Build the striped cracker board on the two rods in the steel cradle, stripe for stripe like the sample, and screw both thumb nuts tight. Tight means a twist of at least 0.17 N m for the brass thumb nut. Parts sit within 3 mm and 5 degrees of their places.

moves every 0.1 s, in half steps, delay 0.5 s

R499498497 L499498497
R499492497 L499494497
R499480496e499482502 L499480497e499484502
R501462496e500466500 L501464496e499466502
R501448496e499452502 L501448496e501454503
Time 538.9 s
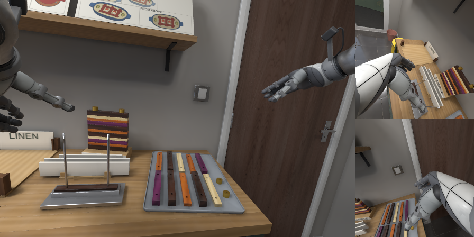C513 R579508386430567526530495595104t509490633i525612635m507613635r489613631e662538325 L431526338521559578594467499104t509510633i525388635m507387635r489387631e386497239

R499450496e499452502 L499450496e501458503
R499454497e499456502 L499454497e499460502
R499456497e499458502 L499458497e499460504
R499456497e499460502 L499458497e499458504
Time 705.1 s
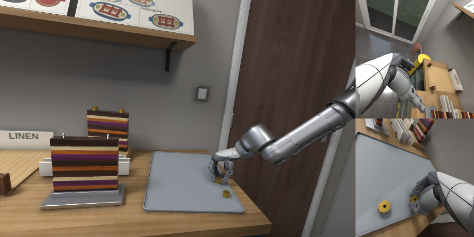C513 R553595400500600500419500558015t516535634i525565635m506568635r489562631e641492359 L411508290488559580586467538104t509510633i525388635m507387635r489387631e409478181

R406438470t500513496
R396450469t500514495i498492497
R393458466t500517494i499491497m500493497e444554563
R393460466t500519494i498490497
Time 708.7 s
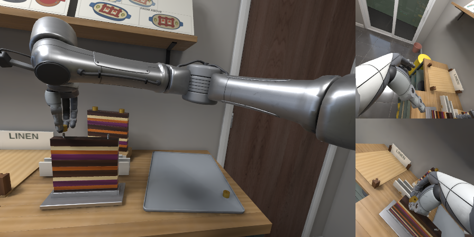C513 R424542363500600500456500590015t516535634i525565635m507568635r489562631e521504366 L410508289488559580586467538104t509510633i525388635m507387635r489387631e409477180

Rt498511497
R504496501t498511497
Rt498511497
Rt498511497
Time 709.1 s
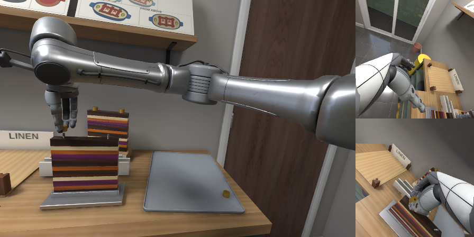C513 R424542363500600500456500590015t516535634i525565635m507568635r489562631e521504366 L410508289488559580586467538104t509510633i525388635m507387635r489387631e409477180

R503500500t497511497
R503504503t497511497
R502508504t497511497
R503508503t497511497e499500499
R503506500t497511497i499495499
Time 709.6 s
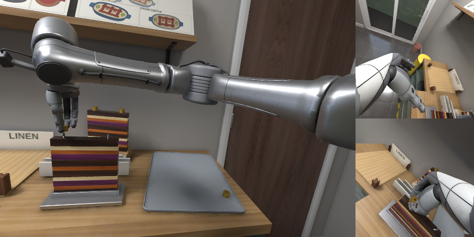C513 R424541363500600500456500590016t516534634i525565635m507568635r489562631e522504366 L410508289488559580586467538104t509510633i525388635m507387635r489387631e409477180

Rt497511497
R504500498t497511496m500495498
R506500500t497511497i499495498
R504500501t497510497
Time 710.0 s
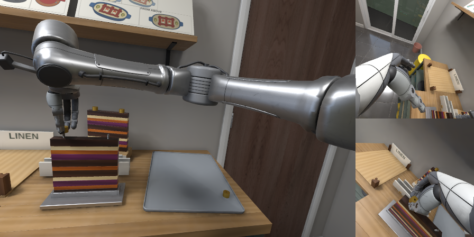C513 R424543364500600500456500590016t516534634i525565635m507567635r489562631e522505366 L410508289488559580586467538104t509510633i525388635m507387635r489387631e409477180

R503498503t497510497
R501498501t497511497
R501498499t497512496
Rt497512496i499494498
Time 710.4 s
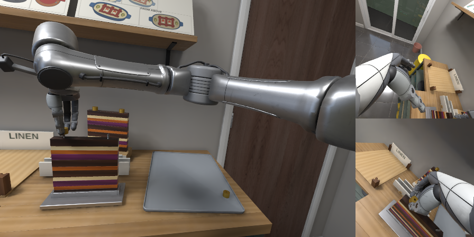C513 R424544364500600500456500590016t516534634i525565635m506568635r489562631e522505367 L410508289488559580586467538104t509510633i525388635m507387635r489387631e409478180

R504500498t497512496
R504502498t497512496
R503504500t497513496m500494497
R503506500t497513496
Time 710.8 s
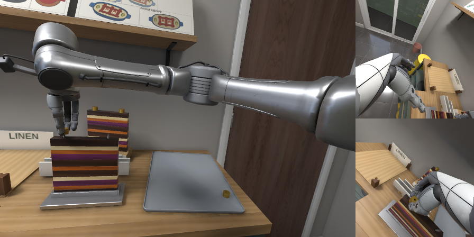C513 R424544364500600500456500590016t516534634i525565635m506568635r489562631e522505366 L410508289488559580586467538104t509510633i525388635m507387635r489387631e409478180

R504508501t497513496
R504506501t497514496i499493498
Rt497514496
R503500500t497514496
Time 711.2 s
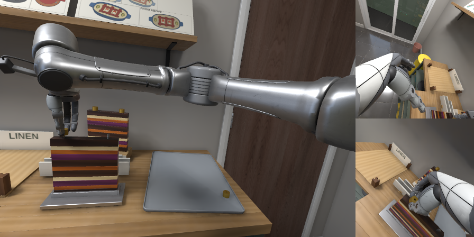C513 R424545364500600500456500590015t516535634i525565635m506568635r489562631e522505366 L410508289488559580586467538104t509510633i525388635m507387635r489387631e409478180

Rt497514496
Rt497514496m500494498
R503500500500516500500t497516495m500493498
R503500500500548500500t497517494i498492497
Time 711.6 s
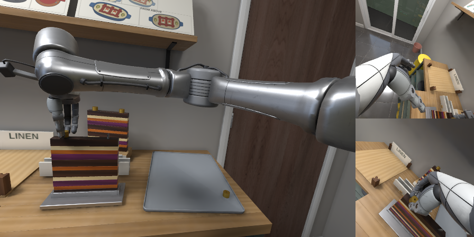C513 R424546364500600500456500590015t516534634i525564635m506567634r489562631e522506367 L410508289488559580586467538104t509510633i525388635m507387635r489387631e409478180

R501500499500574500500t497517494i498491497m500492497r500499500e436484448
R501500499501584499500t497516495i498492497e433454437 Le496506504
R503500500501586499500t498509498i499496499m500496499e437436430
R503500500501586499500t500501500i501500500m500499500r500501500e433436416
R504498498500570500500t500499500i500501500m500501500e443452425
R504498498500538500500i500502500m500501500r500502500
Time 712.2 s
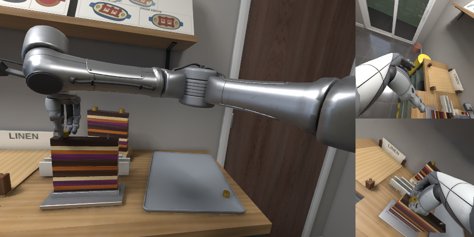C513 R424546364500600500484500599015t516535634i525564635m506568635r489562631e515505362 L410508289488559580586467538104t509510633i525388635m507387635r489387631e409477180

R504498501500492500500t500499500m500501500r500502500
R506498503500438500500t500499500i500502500m500501500r500502500e542484546
R507498501500400500500t499496500i500505500m500504500r500505500
R508496500499386501500t499495500i500507500m500506500r500509500
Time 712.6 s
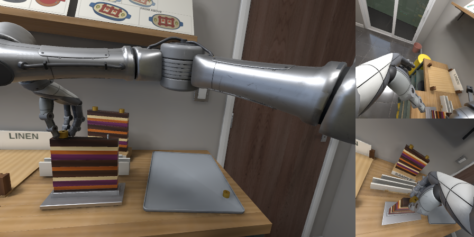C513 R424546364500600500540500592016t516534634i525564635m506568635r489562631e503493347 L410508289488559580586467538104t509510633i525388635m507387635r489387631e409478181

R506496500499384501500i500507500m500505500r500510500e591494576
R504496501499384501500t500497500m500501500
R503498500497384503500
R504498501497384503500e578516551
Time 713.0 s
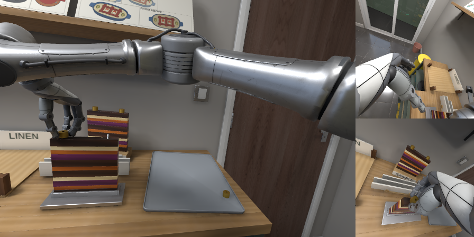C513 R424546364501600500507500600021t516532634i525568635m506571635r489564631e511489355 L410508289488559580586467537104t509510633i525388635m507387635r489387631e409478181

R506498503497386503500
R506496503497392503500
R503496503497398503500
R501494501497400503500
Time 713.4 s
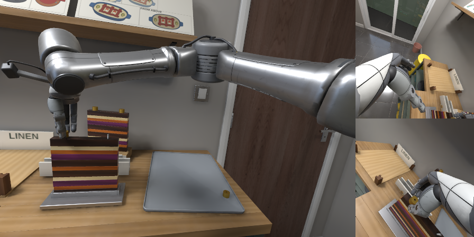C513 R424546364502600501431501573031t515528634i525574635m506575635r489574631e529489369 L410508289488559580586466537104t509510633i525388635m507387635r489387631e409478180

R500496500497402503500i500501500r500499500e468550493
R501496501497398500500t501504500i500497500m500496500r500496500e439566478
R501498501497392500500i500494500m500495500r500495500
R503498497496418502500i500491500r500495500
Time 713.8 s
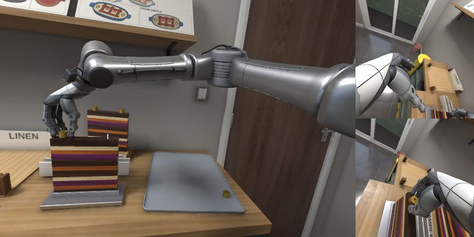C513 R425546364501600501401501513031t515527634i525575635m506574635r489574631e537491374 L410508289488559580586467537104t509510633i525388635m507387635r489387631e409478180

R503500494497462500500t501503500i500496500m500495500r500495500
R504496498500524497500t500503500i500496500m500495500r500496500
R506496500501576499500t499500500i499500500m500501500r500497500e559478533
R508498500500602500500t501513496i499493498m500498498r500497500
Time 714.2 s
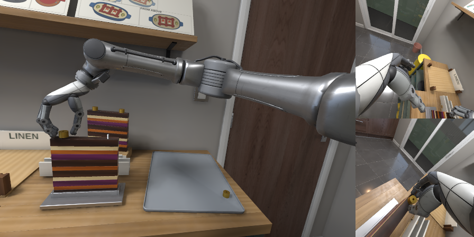C513 R425546365500600501423501436025t515530634i525572635m506571635r489571631e528502371 L410508289488559580586467538104t509510633i525388635m507387635r489387631e409478181

R507498498500604503500t502524491i498487495m500496497
R503498494500602503500t503528489i498484494m500493497
R500498494500602503500t502527490i497482494m500493498r500499500e507500504
R500496494500602503500t502527489i497482493r500498500
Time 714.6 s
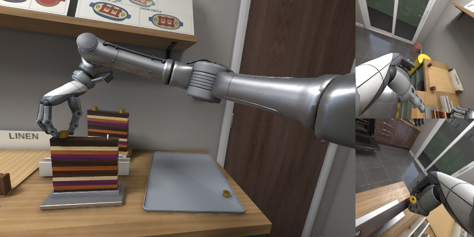C513 R424546365501600501418501442019t515532634i525567635m506566635r489566631e530501371 L410508289488559580586466537104t509510633i525388635m507387635r489387631e409478181

R498498496501608501500t502527489
R498498496501614501500t502525490i498484494
R497496495503616500500t502522492i499485495m500495499
R496498496503616500500t501521493i499486495m500496499e409484437
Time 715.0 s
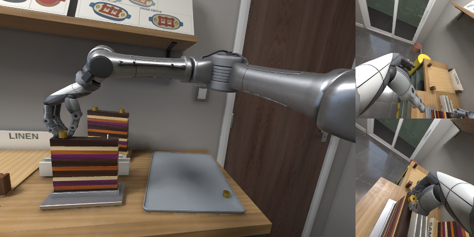C513 R425546364501600500401501512015t516535633i525567635m507565634r489564631e538495375 L410508289488559580586467538104t509510633i525388635m507387635r489387631e409478180

R496498496501616499500t501519494i499487496e402478423
R497498497501616499500t500513496i498491497m500497499
R500500497503616497500t500504499i499497499m500499500e395486398
R500500497503606497500t500500499i500501500m500501500e406470389
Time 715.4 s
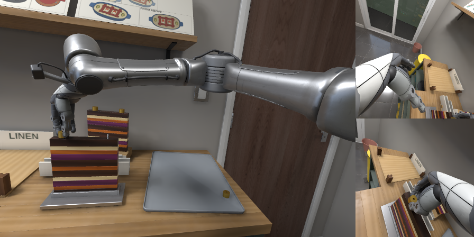C513 R425546364500600499439501579015t516535633i525566635m507565634r489562631e528495370 L410508289488559580586467538104t509510633i525388635m507387635r489387631e409478181

R501498496503566497500i500501500r500501500
R501496499503514500500t500500499i500501500m500501500r500502500e483484471
R504498501501454501500t500499500i500501500
R506496503500410500500t499497500i500503499m500502499r500504500e563468562
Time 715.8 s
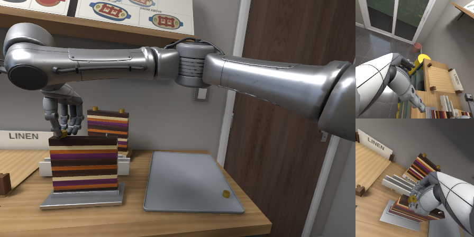C513 R424546364500600499517501599016t516534634i525567635m507565635r489562631e509491354 L410508289488559580586467538104t509510633i525388635m507387635r489387631e409478181

R507498501500390500500t499495501i500505500m500505499r500508500
R506496500499386501500t499495501i500505500m500506499r500510500
R504498498497384503500m500504501r500508500
R503498500497384503500
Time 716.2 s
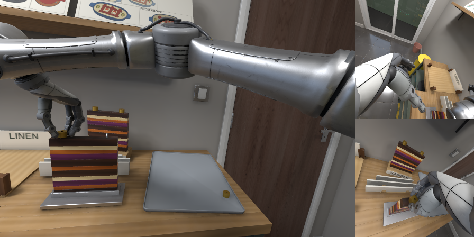C513 R424546364500600500531500595019t516533633i525568635m507569636r489564631e505485348 L410508289488559580586466537104t509510633i525388635m507387635r489387631e409478181

R506500503499384501500
R506498503499386501500e565518542
R504496504496394502500
R503494503496400502500
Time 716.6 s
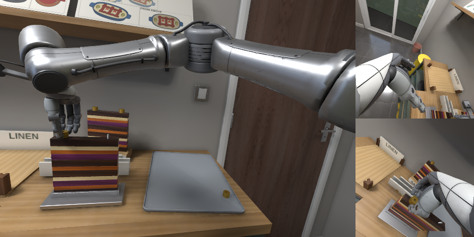C513 R424546364501600501463500593029t515528634i525573635m507574634r489572631e518482360 L410508289488559580586467537104t509510633i525388635m507387635r489387631e409478181

R500496503497404503500
R500496503497404503500e480564504
R500498503497402500500t500503500i500498500m500497500r500497500
R503500503496398499500t501505500i500496500m500495500r500495500
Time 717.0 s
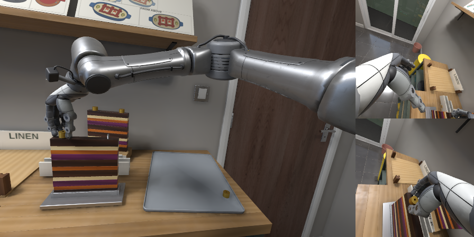C513 R425546364502600501404501527031t515527634i525574635m507575636r489575631e537486372 L410508289488559580586467537104t509510633i525388635m507387635r489387631e409478180

R501498499497404500500m500494500r500495500
R503500494497440500500t501504500i500496500m500494500r500495500
R503498494499492499500t500503500i500496500m500495499r500495500
R506498500500554497500t500498500i500496500m500497500
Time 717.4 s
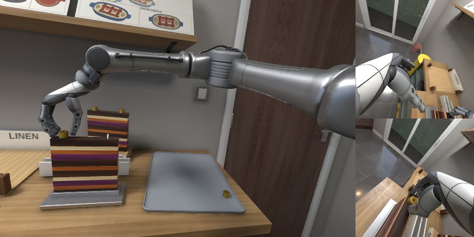C513 R425546365500600502409501459030t515528634i525574635m507574636r489574631e534496373 L410508289488559580586467538104t509510633i525388635m507387635r489387631e409478180

R507496501500594500500t500502500i499500500m500499500r500496500e569460537
R507498498499604501500t501513496i499495498m500497499r500497500e564434525
R505498494497600503500t502523492i498489496m500494497
R503498494499596501500t502524491i498487495m499493496
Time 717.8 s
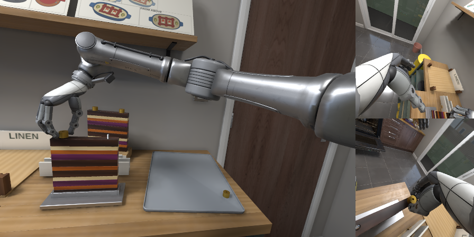C513 R424546365500600501433500426020t515532634i525569635m507567635r489568631e525501368 L410508289488559580586466538104t509510633i525388635m507387635r489387631e409478181

R500498494500596503500t502523492i498487495m499493497r500499500e496452486
R497498497501602501500t502522493r500498500
R498498496501608501500t502522492i499487496
R497498497501614501500t501521492r500499500e429486456
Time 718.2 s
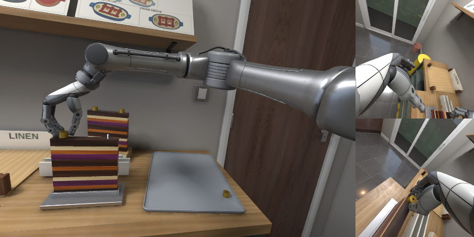C513 R425546365501600500401501484015t516534633i525567635m507565635r489563631e537489373 L411508289488559580587467537104t509510633i525388635m507387635r489387631e409478180

R497498497503616500500t501520493i499488496m500496499
R497498497503618500500t501518494i498489496m501497499
R497498497501618499500t500516494e399504421
R499498499503616497500t500509497i499494498m500498499
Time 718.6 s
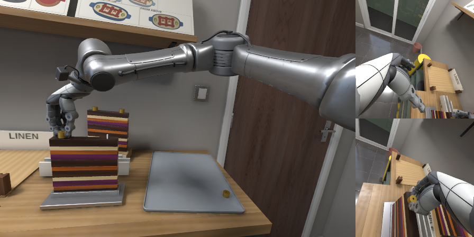C513 R425546364501600499415501553014t516535634i525567635m506563634r489562631e534482370 L410508289488559580586467538104t509510633i525388635m507387635r489387631e409478181

R499498499503616497500t500501500i500499500m499500500
R501498496503596497500t500499500i500501500r500501500
R501500496501554499500m500501500
Ri500501500r500502500
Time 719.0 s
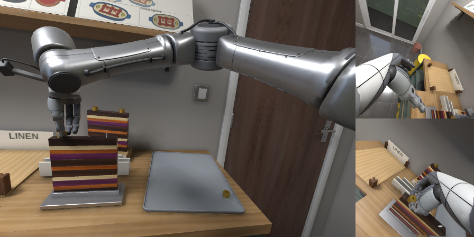C513 R425546364499600499472501596014t516535633i525567635m506563634r489561631e522480362 L410508289488559580586467538104t509510633i525388635m507387635r489387631e409478181

Rt500500499i500501500m500501500r500502500
Rt499496500i500504500m500504500r500505500
R503498497500496500500t499494501i500506500m501508500r500509500
R501498499500462500500i499506500m501509500r500510500e521482521
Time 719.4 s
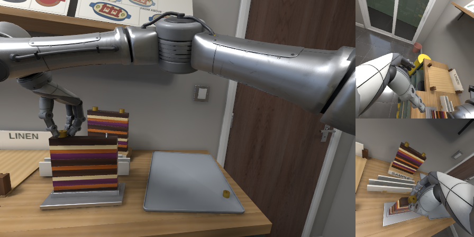C513 R424546364500600500542500591017t516533634i526569635m505565635r489562631e504484346 L410508289488559580586467538104t509510633i525388635m507387635r489387631e409478181

R501498501500420500500i499505500m502507500
R506498503500394500500m501504500
R507498501499386501500i500499500e587488580
R506498500499384501500i500497500m500499500
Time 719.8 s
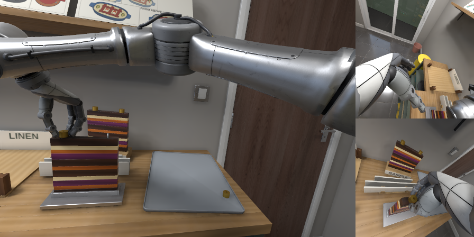C513 R424546364500600500544500590025t515530633i526574635m505570635r489567631e502485344 L410508289488559580586467538104t509510633i525388635m507387635r489387631e409478181

R506498500499384501500i500496500m500497500e589506569
R506498500496384502500
R504496501496386502500
R504496504497392503500e550522534
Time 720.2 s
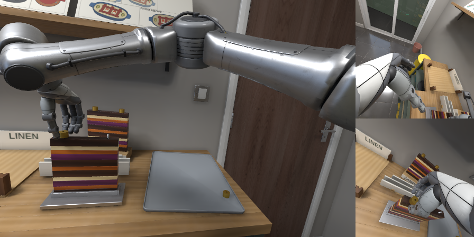C513 R424546364501600501478499598034t515528634i525578635m507577635r489574631e517480357 L410508289488559580586467537104t509510633i525388635m507387635r489387631e409478181

R503496505497402503500
R502496504497408503500
R501496501496408502500e488560511
R501498501497408500500t500501500r500499500e466594505
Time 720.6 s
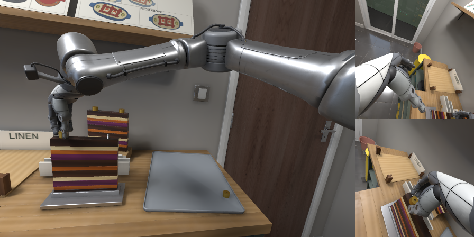C513 R424546363501600501419501558031t515527634i525574635m507575635r489574631e530480367 L410508289488559580586467537104t509510633i525388635m507387635r489387631e409478180

R503500503497402500500t501504500i500496500m500496500r500495500
R503502503497396500500t501505500m500493500
R503500497497422500500i500496500m500496500r500495500
R503500494496464499500t501504500i500495500m500496500r500495500
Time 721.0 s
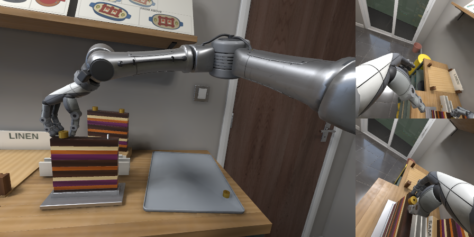C513 R425546364500600501401501483031t515528634i525574635m507574635r489574631e537488373 L410508289488559580586467538104t509510633i525388635m507387635r489387631e409478180

R505498497498524496500t501504500m500496500
R506496500500578497500t500501500i500499500m499500500r500497500
R507498498500602500500t501514496i499494498m500498499r500498500
R507498495499602501500t502525491i498488496m500496498
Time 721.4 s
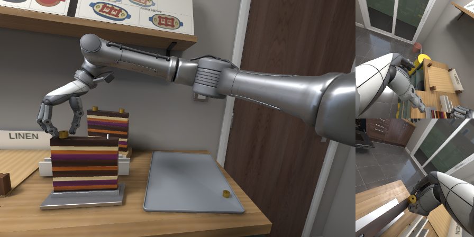C513 R424546365499600501432500426022t515532634i525570635m507569635r489570631e525501369 L410508290488559580586467538104t509510633i525388635m507387635r489387631e409478181

R503498494500600503500t502524491i498487495m500495498
R500498494500600503500t502522492i498485495m500495498r500499500e507486501
R498498496500602503500t502521492r500498500
R498498496501608501500t501520493i499486496m500496499
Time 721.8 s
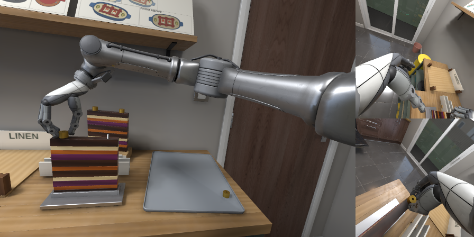C513 R425546365501600501409501459018t516533634i525568635m506567635r489565631e534497373 L410508289488559580587467537104t509510633i525388635m507387635r489387631e409478180

R498498496501612501500t501519493i499487496
R497498497501616501500t501518494m499497499
R497498497501618499500t501517494i498489496e407492439
R497500497501618499500t501515495m500498499e398482422
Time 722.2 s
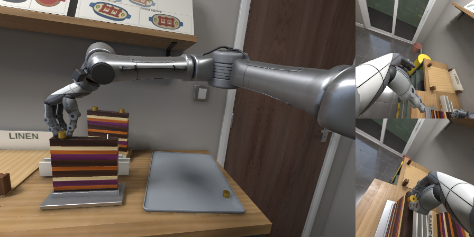C513 R425546364501600500404501528014t516536634i525568635m507565634r489564631e538492374 L410508289488559580586467538104t509510633i525388635m507387635r489387631e409478180

R497498497503618497500t500511497i498492498m500499500
R500500497503618497500t500504499i500497499e398496401
R500500497503610497500t500499500i501500500m500501500e403488389
R500498497501570499500i501500500r500501500e434486417
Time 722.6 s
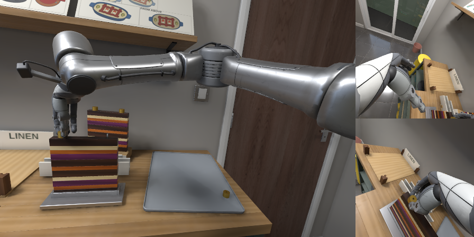C513 R425546364500600499454501589014t516536634i526568635m506565634r489563631e524491366 L410508289488559580586467538104t509510633i525388635m507387635r489387631e409478181

R503496497503520500500i500501500m500501500r500502500
R506498500503460500500t500500499i500502500
R506498503500414500500t500498500i500504500m500501500r500504500
R506498503499390501500t499494500i499506500m500505499r500508500
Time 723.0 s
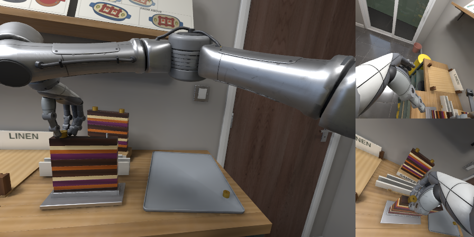C513 R424546364500600499533501594016t516534634i526568635m506566634r489563631e505487348 L410508289488559580586467538104t509510633i525388635m507387635r489387631e409478181

R504498498499386501500i499504500m501506500r500510500
R504498498499384501500t499496500
R503498500499384501500e587514567
R506498503497386503500
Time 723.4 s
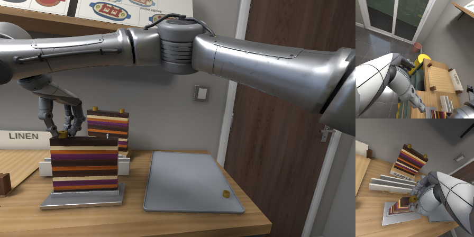C513 R424546364501600500525499597019t516533634i526570635m506569635r489564631e505485347 L410508289488559580586466537104t509510633i525388635m507387635r489387631e409478181

R506498503496386502500
R504498504497392503500e547516529
R503496503497400503500
R503496503497406503500
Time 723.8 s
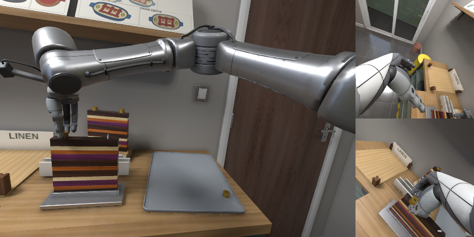C513 R424546364501600501437500578030t515528634i525574635m507574635r489575631e527483366 L410508289488559580586466537104t509510633i525388635m507387635r489387631e409478180

R500496503496408502500e482562505
R500498503497406500500t500501500i500498500m500498500r500498500
R503500503499400499500t501504500i500495500m500495500r500495500
R503500500497400500500r500495500
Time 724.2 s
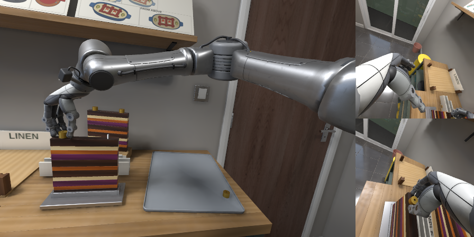C513 R425546364501600501401501511031t515528634i525574635m507575635r489575631e538486373 L410508289488559580586467538104t509510633i525388635m507387635r489387631e409478180

R503498494494434500500i500495500m500495500r500495500
R503498494496480499500t500503500i500499500m500495500r500495500
R506498500500542497500t500500501
R506498500501588499500t500507498i499495498m500499499r500496500e567468536
